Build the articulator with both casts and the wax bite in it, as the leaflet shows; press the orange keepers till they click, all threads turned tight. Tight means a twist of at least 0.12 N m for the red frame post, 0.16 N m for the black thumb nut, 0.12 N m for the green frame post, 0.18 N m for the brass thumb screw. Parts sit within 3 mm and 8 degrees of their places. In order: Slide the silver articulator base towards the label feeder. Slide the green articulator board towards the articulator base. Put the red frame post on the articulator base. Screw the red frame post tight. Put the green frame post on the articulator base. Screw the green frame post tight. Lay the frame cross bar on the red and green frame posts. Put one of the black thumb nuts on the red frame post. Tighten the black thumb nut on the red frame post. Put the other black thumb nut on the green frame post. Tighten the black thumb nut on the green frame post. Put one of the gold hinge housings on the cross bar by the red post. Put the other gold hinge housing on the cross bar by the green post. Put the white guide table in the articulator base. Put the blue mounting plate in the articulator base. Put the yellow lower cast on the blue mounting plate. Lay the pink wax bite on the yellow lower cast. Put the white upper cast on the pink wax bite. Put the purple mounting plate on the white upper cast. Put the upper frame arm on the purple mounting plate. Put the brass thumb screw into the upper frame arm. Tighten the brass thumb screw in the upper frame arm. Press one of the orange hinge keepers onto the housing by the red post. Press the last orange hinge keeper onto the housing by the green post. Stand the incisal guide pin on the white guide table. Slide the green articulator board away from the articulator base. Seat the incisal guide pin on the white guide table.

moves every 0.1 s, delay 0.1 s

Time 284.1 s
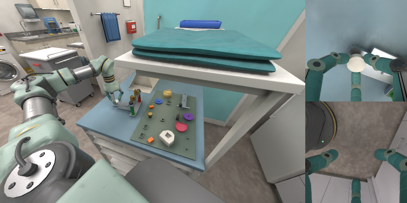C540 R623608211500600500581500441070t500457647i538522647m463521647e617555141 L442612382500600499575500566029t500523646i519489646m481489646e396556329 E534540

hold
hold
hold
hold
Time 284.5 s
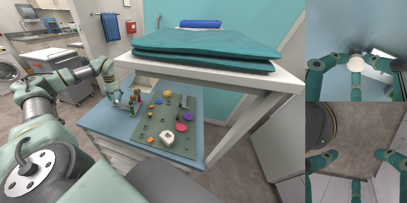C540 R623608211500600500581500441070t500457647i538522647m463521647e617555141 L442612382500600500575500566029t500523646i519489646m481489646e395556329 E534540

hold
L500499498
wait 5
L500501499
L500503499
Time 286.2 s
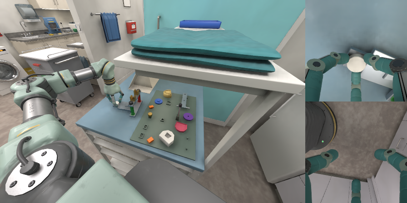C540 R623608211500600500581500441070t500457647i538522647m463521647e617555141 L442615382500600500575500566029t500523646i519489646m481489646e395556329 E534540

hold
hold
hold
L499499499
Lt500494498i490504496m508505497
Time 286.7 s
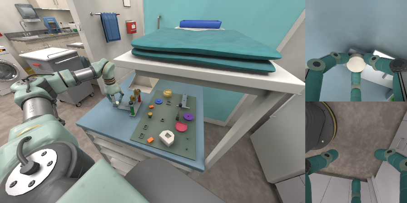C540 R623608211500600500581500441070t500457647i538522647m463521647e617555141 L442615381500600500575500566029t500523646i520489647m481488646e395556329 E534540

L499500499
L499501499t500495498i492503497m506504498
Lt500498499i498501499m502501499
Lt500501500i501500500m500499500
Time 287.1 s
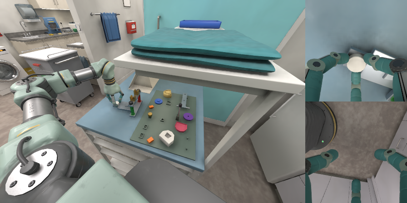C540 R623608211500600500581500441070t500457647i538522647m463521647e617555141 L442615382500600500575500566029t500523646i519489647m481489646e395556329 E534540

Lt500502500i502499500m498499500
Lt500504500i503499500m497498500
Lt500503500
hold
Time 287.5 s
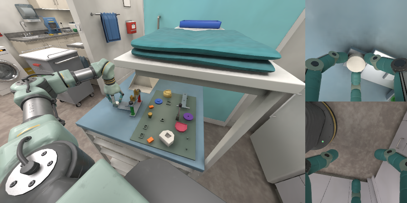C540 R623608211500600500581500441070t500457647i538522647m463521647e617555141 L442615382500600500575500566033t500525646i522488647m480488646e395556329 E534540

Lt500503501m497498501
L500499499
L500492499t500503501m497498501
L501483500500501500500t500508502i504497500m495497501
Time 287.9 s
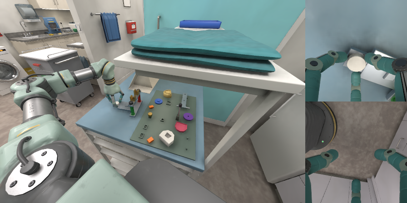C540 R623608211500600500581500441070t500457647i538522647m463521647e617555141 L442615381500600500575500567036t500526646i523488647m478486646e395556329 E534540

L511472505500506499500t500515501i511493500m489494501
L523464510500511497500t500512500i511493500m489494500
L538455514500517494500
L548448515501521491500
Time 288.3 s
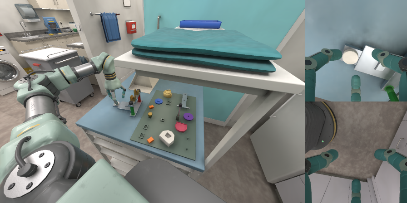C540 R623608211500600500581500441070t500457647i538522647m463521647e617555141 L446606384502600499580499561061t500540647i533481647m468481647e397555330 E534540

L555444512502524489500
L558446508503524487500
L564454502504524487500
L568466497505524488500
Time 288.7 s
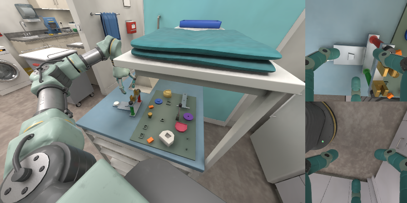C540 R622608210500600500581500441070t500457647i538522647m463521647e617555141 L465589388515599499592487537065t500541647i535480647m465479646e407549338 E534540

L572489494506524491500
L573511493506524494500
L570532496505524499500
L566543501505524504500
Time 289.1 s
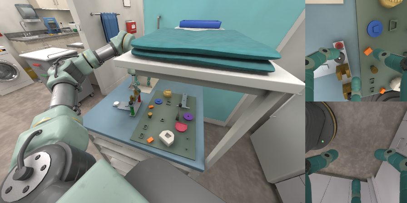C540 R622608210500600500581500441070t500457647i538522647m463521647e617555141 L489586386524597500597476510065t500541647i535480647m465479646e419547345 E534540

L560550505504524512500
L554552508504522518500
L539546507503517518500
L524537504502511514500
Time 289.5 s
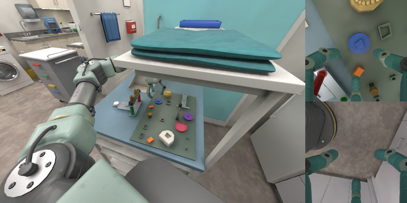C540 R622608210500600500581500441070t500457647i538522647m463521647e617555140 L509603388510600499598490482065t500541647i535480647m465479646e439551352 E534540

L509522502
L502509500501502503500
hold
hold
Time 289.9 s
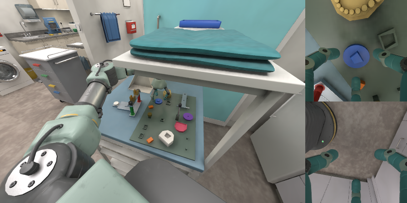C540 R622608210500600500581500441070t500457647i538522647m463521647e616555140 L512610389500600500597500475065t500541647i535480647m465479646e450552354 E534540

hold
hold
L499506499
L499512499
L498517499
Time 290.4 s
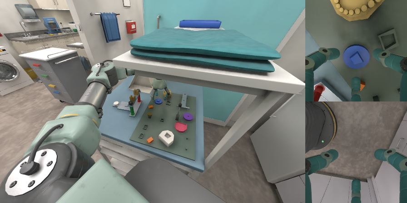C540 R622608210500600500581500441070t500457647i538522647m463521647e616555140 L512611389500600500597500475065t500541647i535480647m465479646e450552354 E534540

L498515499
L499510499
hold
hold
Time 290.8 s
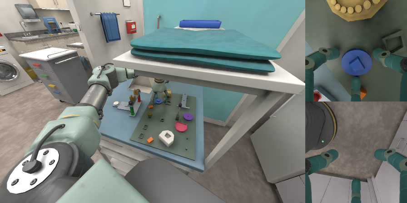C540 R622608210500600500581500441070t500457647i538522647m463521647e616555140 L512616389500600500597500475065t500541647i535480647m465479646e450556354 E534540

Lt500496500i496502500m503502500
Lt500492500i494504500m506504500
L499500500t500496499i494503499m505503499
Lt500493498i489506497m509506498
Lt500494498i489506497m509505497
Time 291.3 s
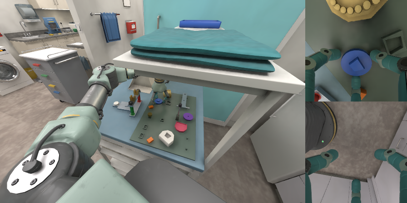C540 R622608210500600500581500441070t500457647i538522647m463521647e616555140 L512616389500600500597500475056t500535646i532482647m469482646e450556355 E534540

Lt500494499i492505498m508505498
Li494504499
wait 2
L499494499
L498487500500499499500
L496479501504492494500
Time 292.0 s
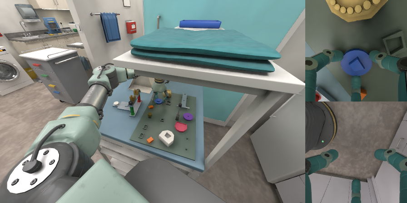C540 R622608210500600500581500441070t500457647i538522647m463521647e616555140 L512616389500600500597500475051t500534646i529483646m471483646e451556355 E534540

L492473503508483488500
L485467506511473482500
L478462509511466478500
L471459511509461477500
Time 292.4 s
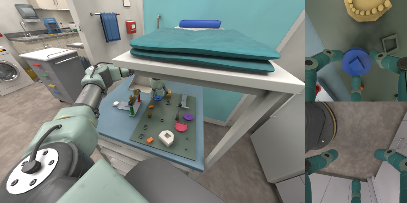C540 R622608210500600500581500441070t500457647i538522647m463521647e616555140 L511609390510599508599491490051t500534646i529484646m471483646e442555353 E534540

L467458513506459478500
L463460514501457480500
L459462514497456482500
L455464514493455484500
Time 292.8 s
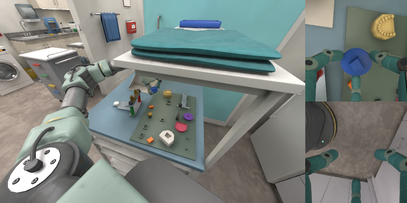C540 R622608210500600500581500441070t500457647i538522647m463521647e617555140 L502595395527593525588466533051t500534646i529484646m471483646e425555348 E534540

L453466513491455486500
L450470512488455489500
L448474510487455492500
L446479507486455495500
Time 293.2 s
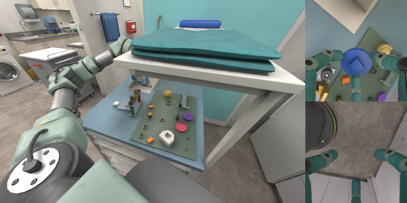C540 R622608210500600500581500441070t500457647i538522647m463521647e617555141 L486584400528591531553459574051t500534646i529484646m471483646e415554344 E534540

L446485503485456497500
L446493498485455498500i493503498m506505499
L447501492485455500500
L454513484486455501500
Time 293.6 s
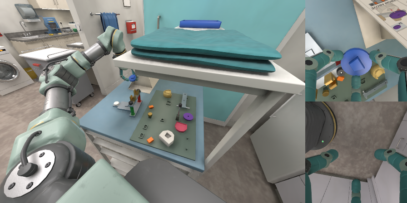C540 R622608210500600500581500441070t500457647i538522647m463521647e617555141 L468579402517595527505472596051t500534646i529484646m471483646e411551341 E534540

L463523476487455502500
L477532469488454502500
L489537465489454502500
L502540464490453501500
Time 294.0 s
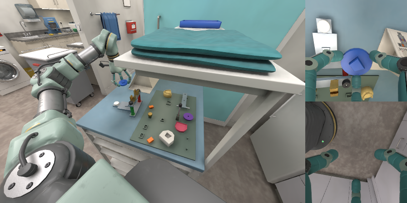C540 R622608210500600500581500441070t500457647i538522647m463521647e617555141 L454585395504598517455486588051t500534646i529483646m471484646e406552337 E534540

L510542464490453500500
L515542467491453498500
L516541470492456497500
L513537478494465497500i494505498m508504497
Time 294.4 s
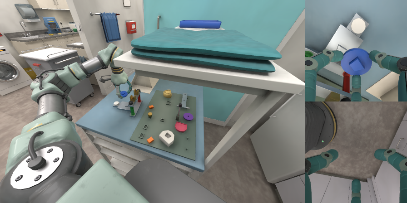C540 R622608211500600500581500441070t500457647i538522647m463521647e617555141 L456600383497600506416494553051t500534646i529483646m470484647e404557336 E534540

L509531486496477497500
L504520493498488498500
hold
hold
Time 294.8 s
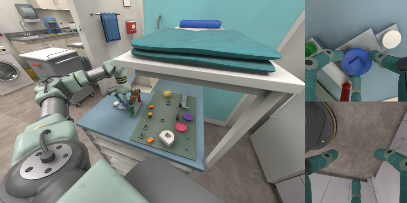C540 R622608210500600500581500441070t500457647i538522647m463521647e617555141 L460611377499600500403499524051t500534646i529484646m471484646e404562336 E534540

hold
hold
L500499500500497500500i493503498m506504498
L501500500500491500500
L502501500500489500500
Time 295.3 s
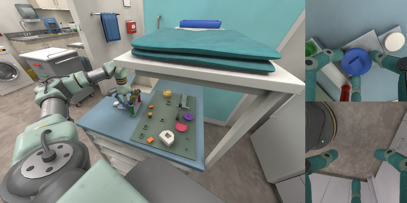C540 R622608211500600500581500441070t500457647i538522647m463521647e617555141 L460612377500600500402500522051t500534646i529484646m471484646e404562336 E534540

L501503499
L500504499
L500505499
L500505499
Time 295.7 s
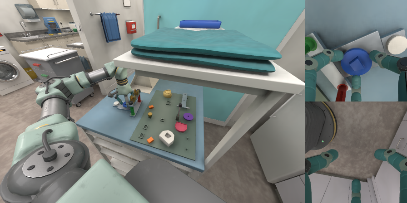C540 R622608210500600500581500441070t500457647i538522647m463521647e617555141 L460613377500600500401500512051t500534646i529484646m471484646e404563336 E534540

L500505499
hold
L499503499
L499499500
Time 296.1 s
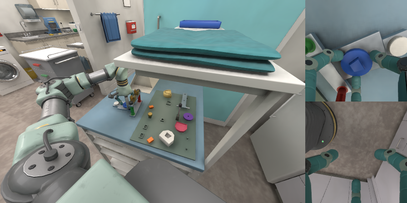C540 R622608211500600500581500441070t500457647i538522647m463521647e617555141 L460614377500600500401500512051t500534646i529484646m471484646e404564336 E534540

hold
hold
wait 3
Lt500495499i495503499m504504499
Lt500498500i498501500m501501500
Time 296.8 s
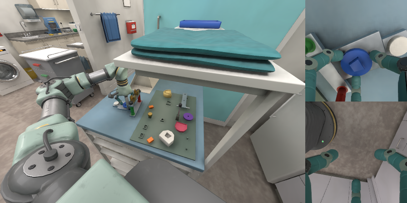C540 R622608211500600500581500441070t500457647i538522647m463521647e617555141 L460614377500600500401500513052t500535646i530484646m471483646e404564336 E534540

Lt500501500i501500500m499500500
Lt500502500i502499500m498499500
Lt500503500i502499500m498499500
hold
L500497499t500501500i501499500m499499500
L500488498
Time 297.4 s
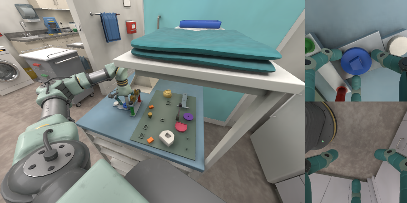C540 R622608211500600500581500441070t500457647i538522647m463521647e617555141 L460614377500600500401500512057t500538646i532483646m469482646e404564336 E534540

L499476500500499499500t500503500i504497500m496498500
L497462506497499498500t500511500i510493500m489494500
L495451515494499496500t500511500i510494500
L501442526494499493500
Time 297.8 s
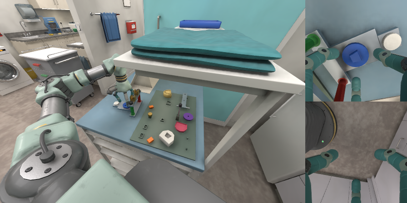C540 R622608211500600500581500441070t500457647i538522647m463521647e617555141 L460606378501600498401501512072t500544647i538478646m462478646e405562336 E534540

L513438533496498489500i503498500
L535447536502498485500
L555464534506498483500
L570487529511497483500
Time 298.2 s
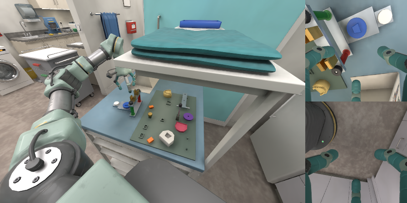C540 R623608210500600500581500441070t500457647i538522647m463521647e617555141 L466588389514599495402515510082t500549646i542476646m458476646e413555342 E534540

L578505524513497485500
L581519519513496488500
L582526516512497492500
L582531515508497499500
